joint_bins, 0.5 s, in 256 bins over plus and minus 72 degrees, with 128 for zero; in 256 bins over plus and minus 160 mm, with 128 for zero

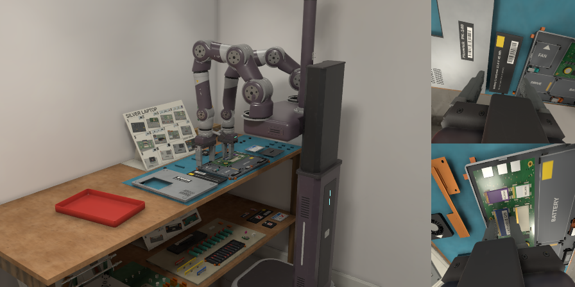R joints -24 51 33 89 2 7 113, 377 -47 26, -1 0 -100, -100 1 1, 29. L joints 8 31 41 115 -2 -7 -6, 307 223 89, 1 0 -100, -1 -100 0, 80. Torso joints 813. Base. Camera -928 1764 785, 58 -76 -30, -80 -61 0

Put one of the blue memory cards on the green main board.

128 125 128 131 129 128 127 118 128 128 128 128 128 128 128 217 128 128 128 128
